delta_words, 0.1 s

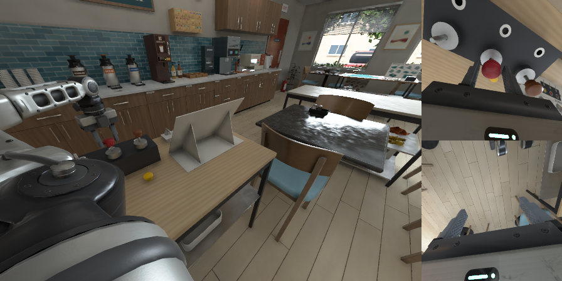R 373 34 -97, 0 100 0, -67 0 74, 110. L -410 305 476, 0 100 0, 56 0 83, 46. Base. Head 48 32. Camera 479, 0 54 84, 100 0 0

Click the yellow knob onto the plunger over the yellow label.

L up 8 tipaway 0 E499500
